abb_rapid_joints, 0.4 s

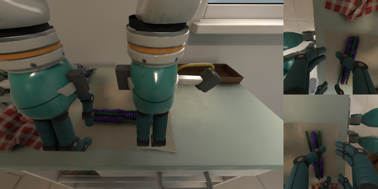R joints 81 33 -81 117 74 -84 -79, 311 -14 854, 0 0 -100, -100 1 0, 24, tips 0 -21 145, 12 20 147, -12 20 146. L joints 85 52 -92 128 -104 72 95, 305 116 851, 0 0 -100, 100 -1 0, 24, tips 0 21 145, 12 -20 147, -12 -20 147. Torso joints 485. Base. Head 0 42. Camera 192 0 1048, 74 0 -67, 0 -100 0
T_ROB_R: MoveAbsJ [80.5,33.3,-80.8,116.5,74.5,-84.0,-79.2], vmax, fine, tool0;
T_ROB_R: g_MoveTo 23.9;
T_ROB_R: Set_thumb [0.0,-21.1,145.2];
T_ROB_R: Set_index [11.5,20.0,146.7];
T_ROB_R: Set_middle [-11.5,19.8,146.5];
T_ROB_L: MoveAbsJ [85.2,52.2,-92.1,128.2,-104.5,72.0,95.1], vmax, fine, tool0;
T_ROB_L: g_MoveTo 24.2;
T_ROB_L: Set_thumb [0.0,21.0,145.4];
T_ROB_L: Set_index [11.5,-20.2,146.6];
T_ROB_L: Set_middle [-11.5,-20.4,146.7];
Set_torso [485.3];
Set_base [0.0,0.0,0.0];
Set_head [-0.1,42.0];

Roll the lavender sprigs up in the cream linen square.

T_ROB_R: MoveAbsJ [79.7,32.7,-81.5,115.3,73.6,-83.3,-79.8], vmax, fine, tool0;
T_ROB_R: g_MoveTo 29.7;
T_ROB_R: Set_thumb [0.0,-24.2,145.2];
T_ROB_R: Set_index [11.5,22.1,146.7];
T_ROB_R: Set_middle [-11.5,23.0,146.5];
T_ROB_L: MoveAbsJ [84.5,51.1,-92.5,126.1,-104.4,71.8,94.0], vmax, fine, tool0;
T_ROB_L: g_MoveTo 29.0;
T_ROB_L: Set_thumb [0.0,23.1,145.4];
T_ROB_L: Set_index [11.5,-21.7,146.6];
T_ROB_L: Set_middle [-11.5,-21.9,146.7];
